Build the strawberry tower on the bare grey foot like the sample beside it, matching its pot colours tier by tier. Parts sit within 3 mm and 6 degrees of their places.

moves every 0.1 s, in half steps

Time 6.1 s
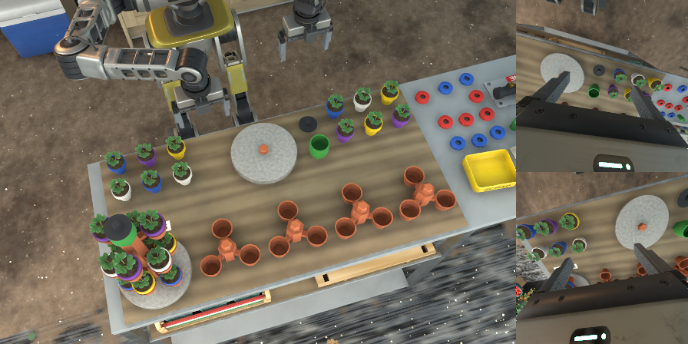C564 R458768419500600500596500530110e388724434 L524762467500600500595500530110e554702533

hold
B500500494
B500500479
R498500500 B500500461
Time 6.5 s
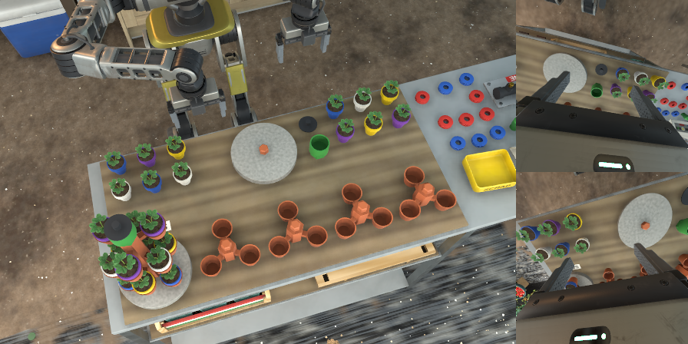C564 R456768419500600500596500527110e386724435 L523762465500600500596500528110e554702530

L498500498 B500500447
L498500498 B500500443
R498500500 B500500447
R500500500 B500500460
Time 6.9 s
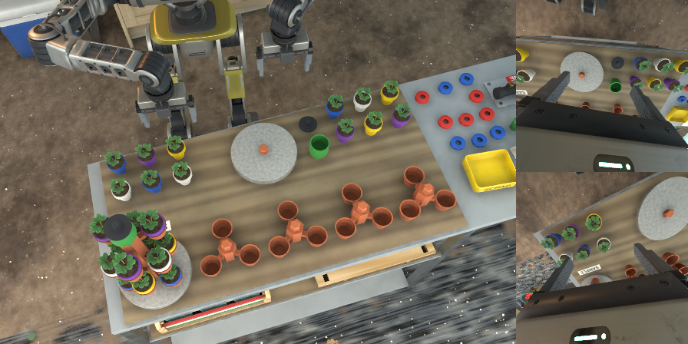C564 R435768417500600500599500510110e371724445 L509762451500600500599500510110e551702511

B500500479
R504500500 B503500502
L502500502 B510500524
L504500500 B518501542
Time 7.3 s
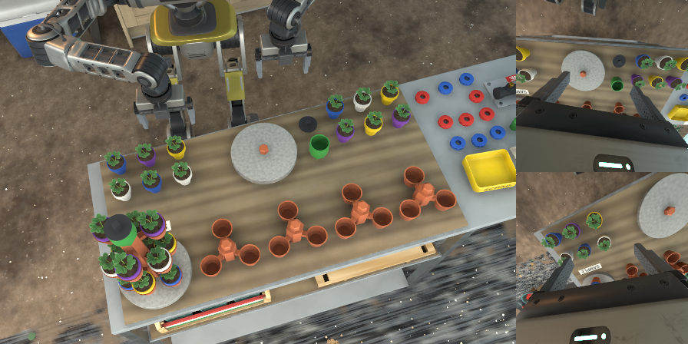C564 R438768415500600500599500512110e370724444 L511762450500600500599500513110e551702508

R504502498 B523501553
L502502500 B524501554
B521501547
B514501531
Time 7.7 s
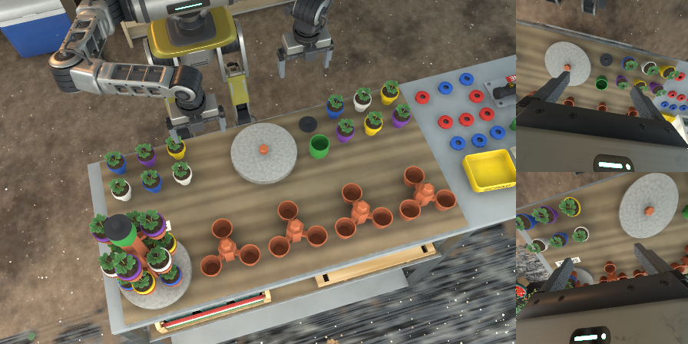C564 R458769407500600500596500527110e387724425 L525762453500600500596500527110e556702517

R498500500
R496498500 L498498500
hold
hold
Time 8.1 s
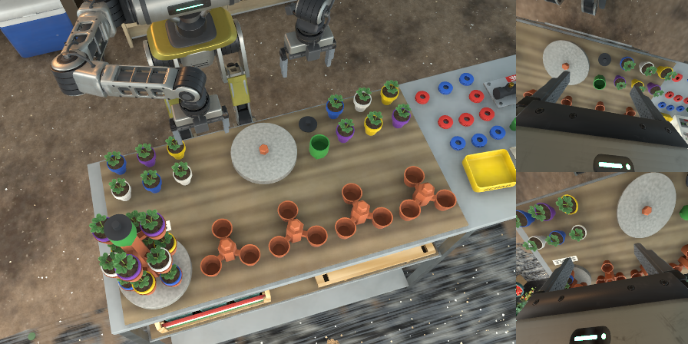C564 R458768406500600500596500528110e389724423 L525762453500600500596500528110e556702518

hold
hold
hold
R500502500 L500502500
R500512500e500512500 L500512500e500512500
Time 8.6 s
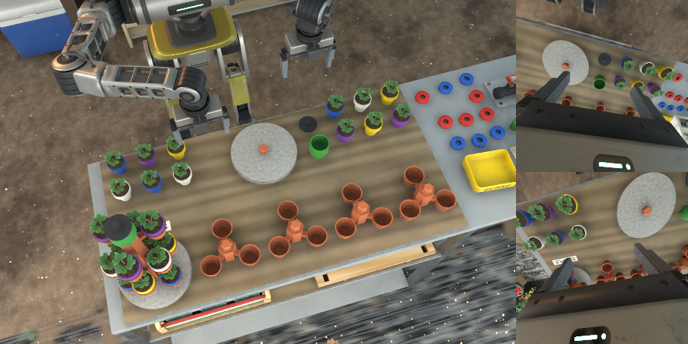C564 R458769406500600500596500528110e389724423 L525763453500600500596500528110e556702518

R500522500e500524500 L500522500e500524500
R500526500e500526500 L500526500e500526500
R500516500e500516500 L500514500e500516500
L500504500
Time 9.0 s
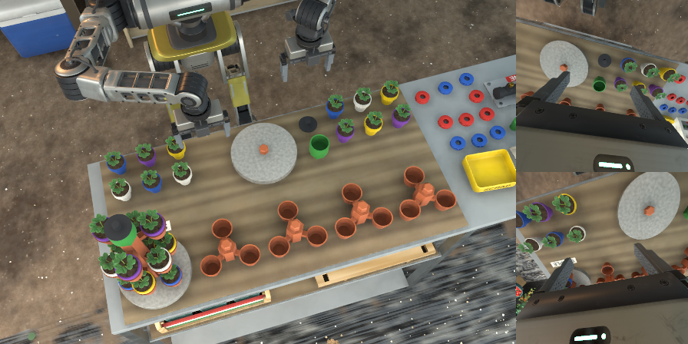C564 R458773406500600500596500528110e389728423 L525767453500600500596500528110e556707518

hold
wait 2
R500500500
L502500498498500500500
L508500494496500502500
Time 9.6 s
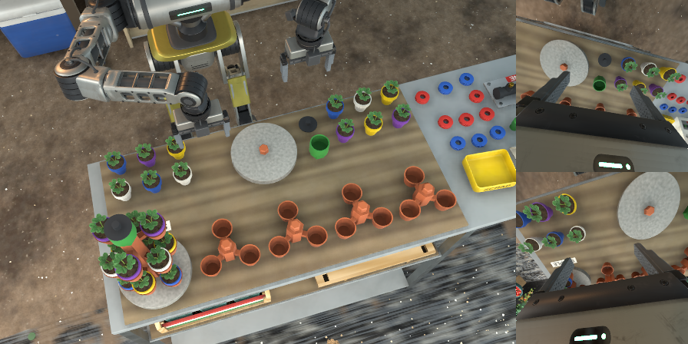C564 R458773406500600500596500528110e389728423 L526767452500600499596500528110e556707518

L517498489492500502500
L523498481486498503500
L531496475482498503500e511514522
L541496472480500503500e511516526
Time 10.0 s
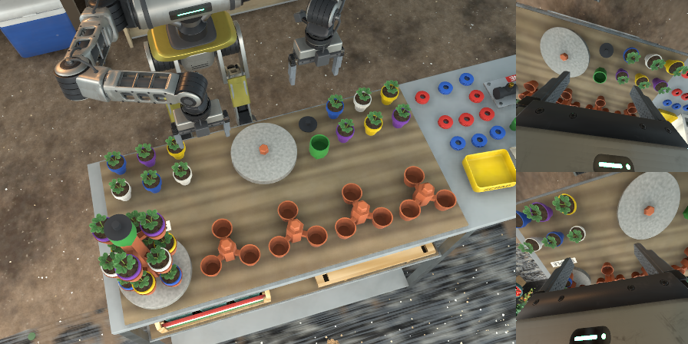C564 R458773406500600500596500528110e389728423 L531766448498599488596506529110e558710521

L550494466474500503500e515522531
L558494464470498503500e519530533
L566492463468498503500e521538535
L574494463466500501500e520544537
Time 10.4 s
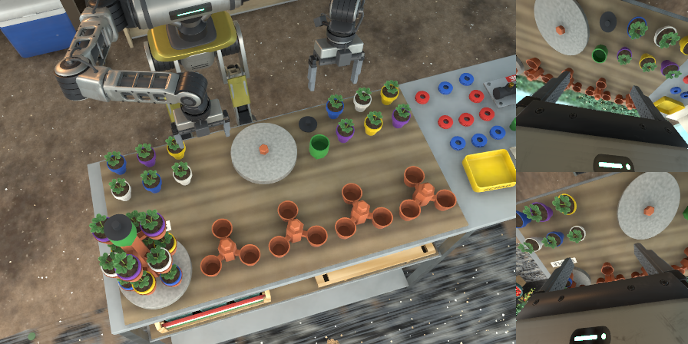C564 R458773406500600500596500528110e389728423 L544765440495594467595514527110e562716528

L584496462462500496500e520550539
L592498464460500494500e520558539
L596502466460500492500e521568535
L597506468458500490500e519576533
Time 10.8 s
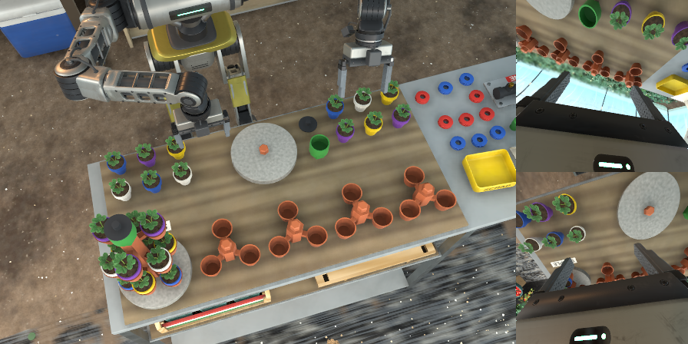C564 R458773406500600500596500528110e389728423 L564765433499581441596517522110e567728536

L597512468459498486500e515580529
L595522470461500482500e511584520
L589532470463502480500e509594512
Re500500500 L579540467463502476500e504600504
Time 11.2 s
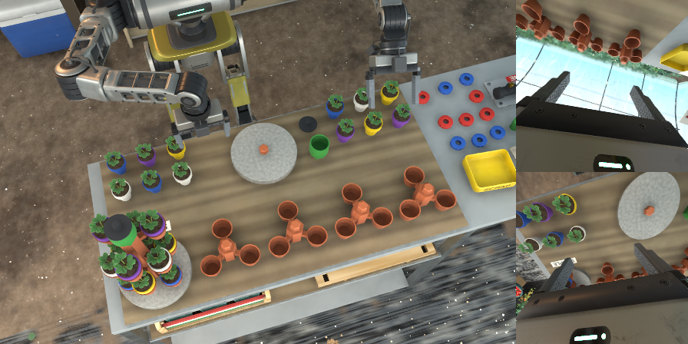C564 R458773406500600500596500528110e389728423 L584770426507560421598510517110e569746540

L568548463463502472500e498604496
L550548450463504466500e493606482
L537550442468504457500e487604467
L521540431468506445500e484592453
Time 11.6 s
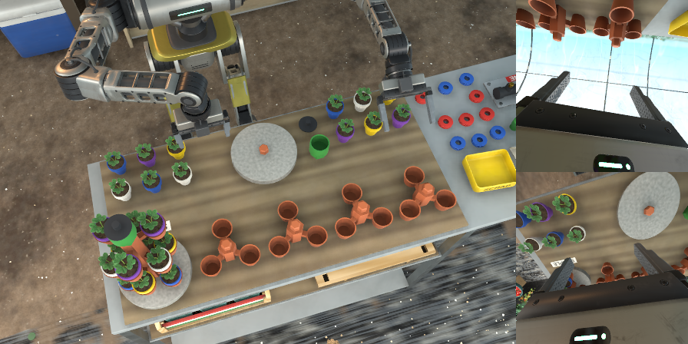C564 R458773406500600500596500528110e389728423 L594781415518535408598486513110e568769537

L503518424471508435500e482576447
L491494428475510429500e486550445
L481472433479510427500e492526446
L473458439483510425500e496510450
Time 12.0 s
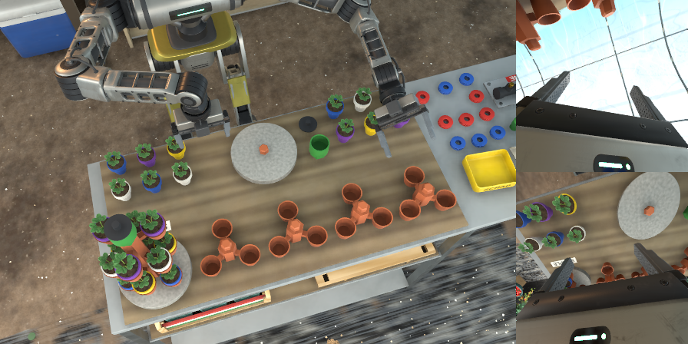C564 R458773406500600500596500528110e389728423 L592780402521510403583446512110e565780526

L464450444485512423500
L456448450485514421500
L450452456487518421500
L442458459491520424500
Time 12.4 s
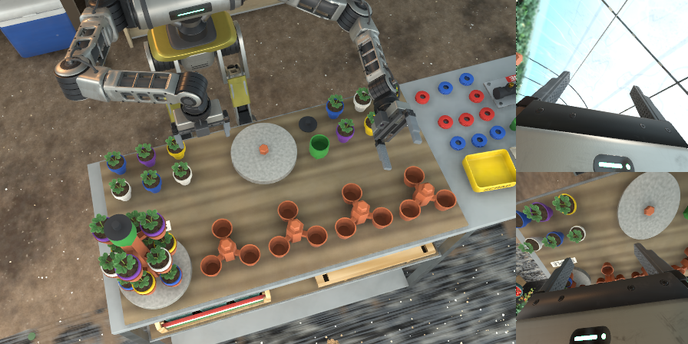C564 R458773406500600500596500528110e389728423 L581768389508489401535407513110e565779516

L436466463493520424500e502480464
L429478465495522424500e498486464
L427492467497524422500
L431502473499524422500
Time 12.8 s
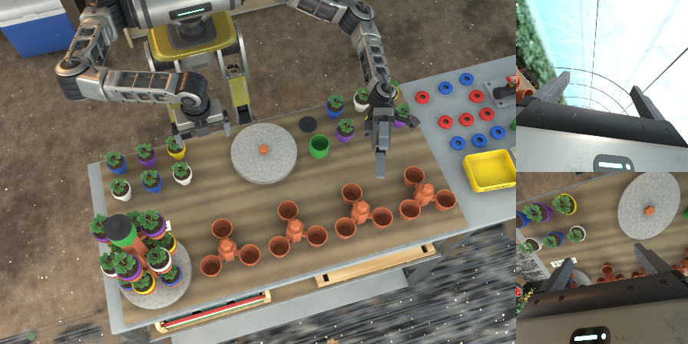C564 R458773406500600500596500528110e389728423 L566764382484488402482403515110e565775508

L439512479503522426500e501476472
L447520482505522428500
L457528486509522432500
L468534491511520434500
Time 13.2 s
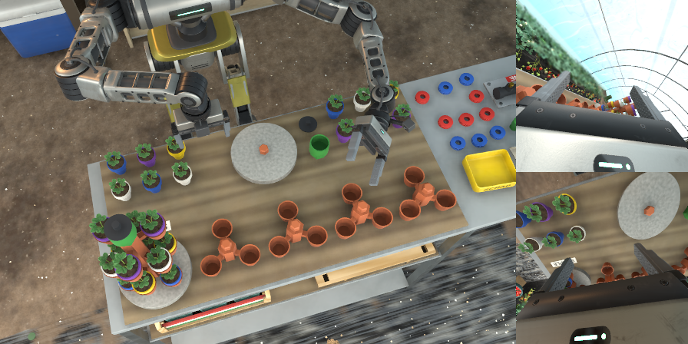C564 R458773406500600500596500528110e389728423 L556768379467503406443420517110e565769502

L480538493511518436500
L490538496513516440500e497480480
L500536500514514445500e497482482
L510534502514512447500e499476486
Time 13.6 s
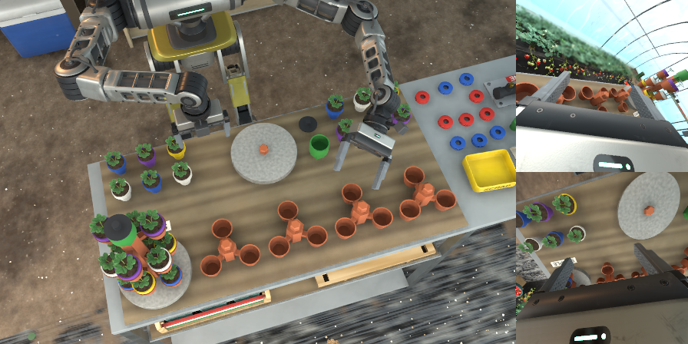C564 R458773406500600500596500528110e389728423 L554777378463530412413455521110e565764498

L516532503514510451500e499474488
L522530503514508457500e499476488
L524524505512506460500
L526520507512504464500
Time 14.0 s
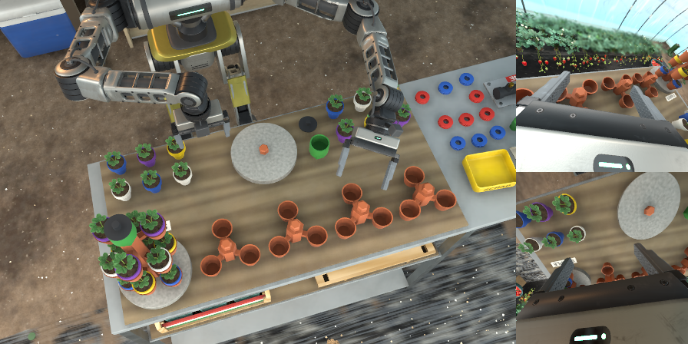C564 R458773406500600500596500528110e389728423 L559783379471549418404482523110e565759496

L526514507511504470500
L524512505509504476500
L520508505507502480500
L516506503505500486500
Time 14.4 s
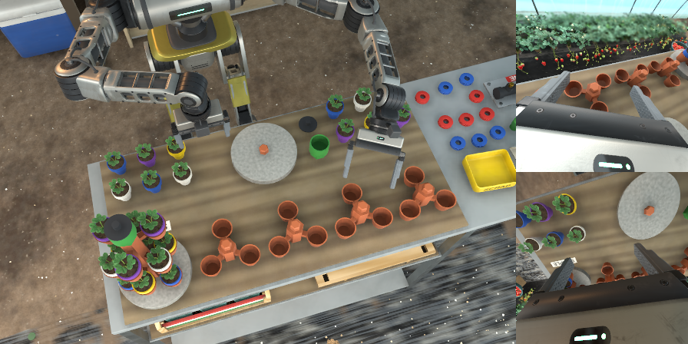C564 R458773406500600500596500528110e389728423 L563785380479558422403498524110e564756495

L510502502504500490500
hold
L502500500
L500500500
hold
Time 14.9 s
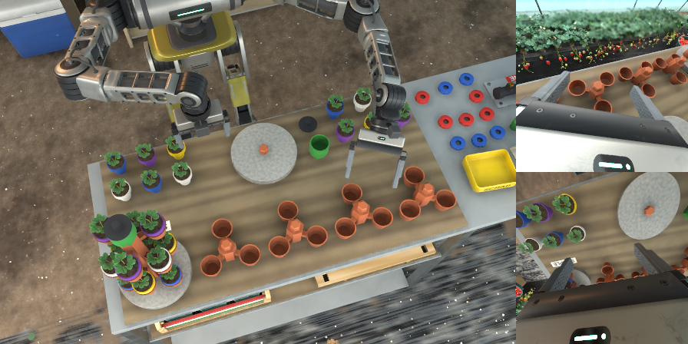C564 R458773406500600500596500528110e389728423 L564785380481560423403500524110e564755494

hold
L500508496
L498518490
L495534480
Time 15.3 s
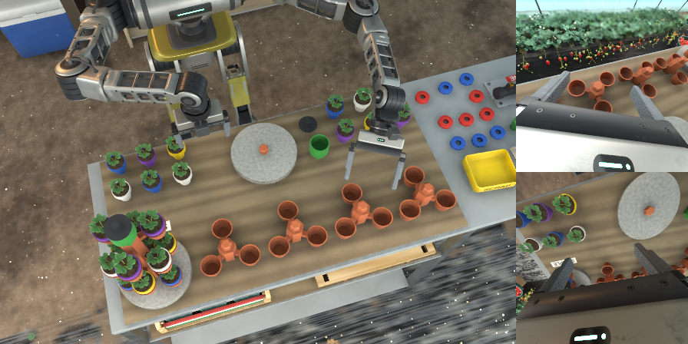C564 R458773406500600500596500528110e389728423 L564787379481560423403500524110e564756493

L493550474500500500460
L491564468500500500460
L491572466500500500460
L493570474498500500485
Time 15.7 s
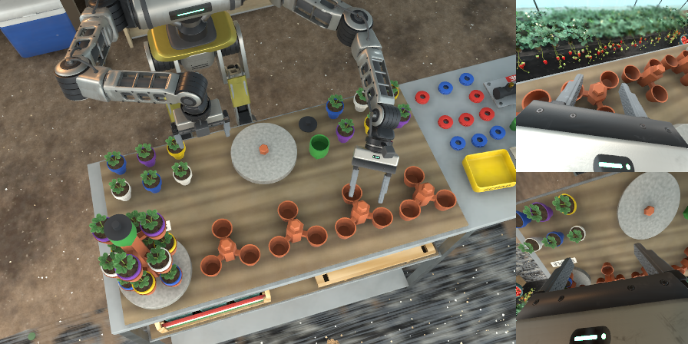C564 R458773406500600500596500528110e389728423 L562800373480560423403500525066e559762486

L497564486
L500556494
L498550498
L500538500
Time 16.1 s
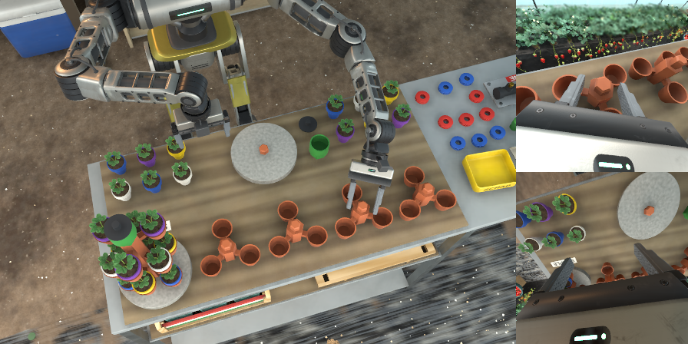C564 R458773406500600500596500528110e389728423 L562812371480560422403500525060e555768483

L500524500
L500510500
L500504500500498500474
hold
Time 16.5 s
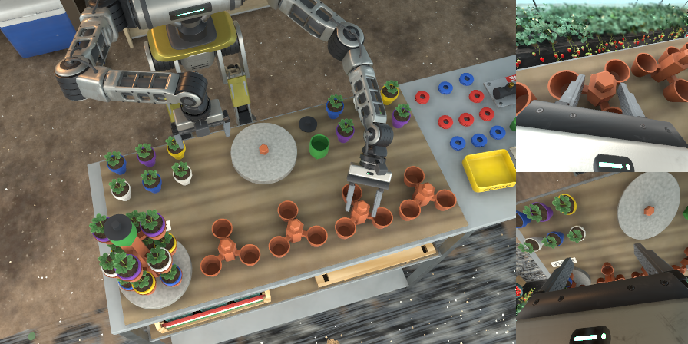C564 R458773406500600500596500528110e389728423 L562815371481560422403500524056e555770482

hold
hold
R498500500 L500498500
R490504502 L500490500
R476512503500502500500 L500480500500502500490
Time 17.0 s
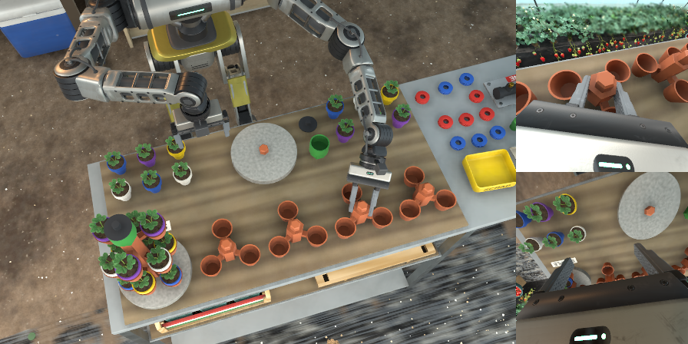C564 R458773406500600500596500528110e388729423 L562815371481560422403500524042e555770483

R454522504502514500500 L494462504
R436530505502528500500 L483450511500502500500
R428532507504544500500 L463444528500506500500
R428530507504556500500 L442450544500510500500
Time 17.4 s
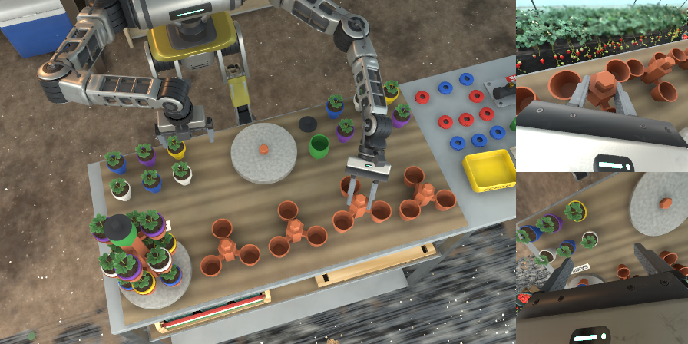C564 R445779408500600501600500508110e375732423 L558806374479560423403500526042e559765487

R430530507506562500500 L425460557500516500500
R432532507506564500500e433510519 L415468564500522500500
R432532507504564500500 L409476568500524500500
R432530507504564498462 L407480568500524500500
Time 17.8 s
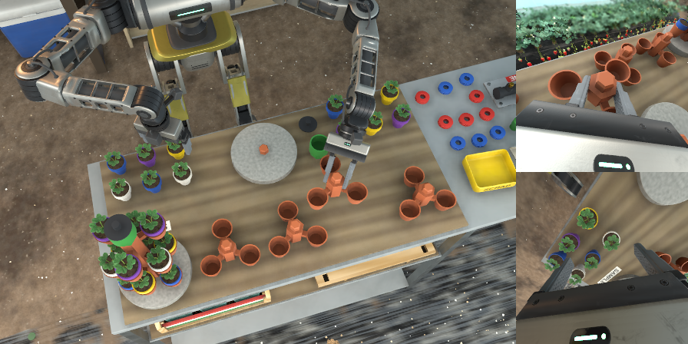C564 R430786409502600504593500463110e360734427 L541798387469560426408501539042e566760499

R432530507504564496500 L407486568502524502500
R434532505504564496500 L407490568502524502500e511486530
R434532505504562498500 L407492570500524500500
R434530505504562498500 L407492570500524500500
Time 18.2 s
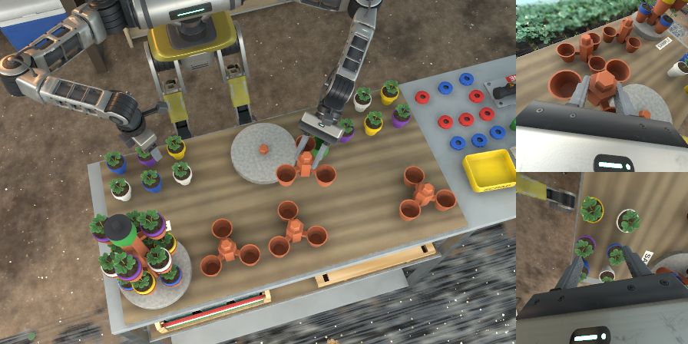C564 R416793410507600505565500424072e346739435 L521796401457560433416500554042e568757507

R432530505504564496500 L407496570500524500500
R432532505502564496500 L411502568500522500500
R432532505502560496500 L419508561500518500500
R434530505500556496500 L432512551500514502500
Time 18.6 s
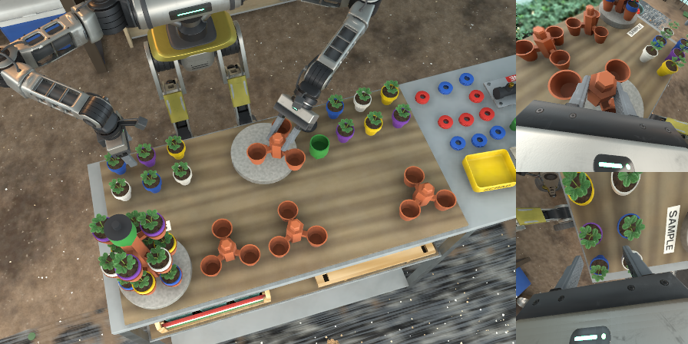C564 R401799412512599503524500403072e333745446 L503796416447560440425501566042e569757510

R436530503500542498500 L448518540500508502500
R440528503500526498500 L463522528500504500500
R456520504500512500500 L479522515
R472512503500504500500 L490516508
